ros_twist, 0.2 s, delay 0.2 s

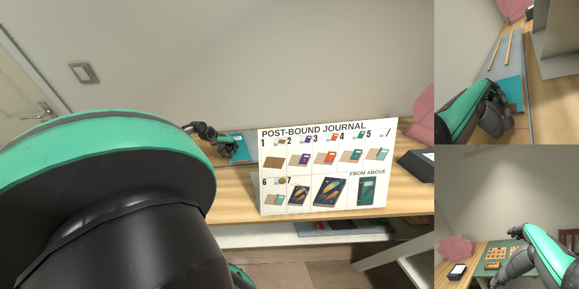R 380 -427 568, 67 43 -60, 67 -70 24, 96, tips 15 -12 123, 21 106 124, 4 106 125, -13 107 122, -28 104 102. L 369 481 30, 5 -15 -99, -99 9 -6, 3, tips 18 -34 106, 18 -59 108, 7 -44 64, -10 -41 57, -21 -41 52. Base. Head 58 38. Camera 88 73 532, 36 67 -65, 84 -53 -8

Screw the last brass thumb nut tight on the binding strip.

right_twist: {linear: {x: 0.000, y: 0.000, z: 0.000}, angular: {x: 0.00, y: 0.00, z: 0.00}}
right_gripper: {position: 0.096}
right_thumb: {thumb_x: 0.000, thumb_y: 0.000, thumb_z: 0.000}
right_index: {index_x: 0.000, index_y: 0.000, index_z: 0.000}
right_middle: {middle_x: 0.000, middle_y: 0.000, middle_z: 0.000}
right_ring: {ring_x: 0.000, ring_y: 0.000, ring_z: 0.000}
right_little: {little_x: 0.000, little_y: 0.000, little_z: 0.000}
left_twist: {linear: {x: -0.002, y: -0.004, z: 0.000}, angular: {x: 0.02, y: 0.02, z: -1.78}}
left_gripper: {position: 0.000}
left_thumb: {thumb_x: 0.000, thumb_y: 0.000, thumb_z: 0.000}
left_index: {index_x: 0.000, index_y: 0.000, index_z: 0.000}
left_middle: {middle_x: 0.000, middle_y: 0.000, middle_z: 0.000}
left_ring: {ring_x: 0.002, ring_y: -0.008, ring_z: -0.003}
left_little: {little_x: -0.002, little_y: -0.005, little_z: 0.002}
cmd_vel: {linear: {x: 0.000, y: 0.000}, angular: {z: 0.00}}
head: {pan: 0.00, tilt: 0.00}
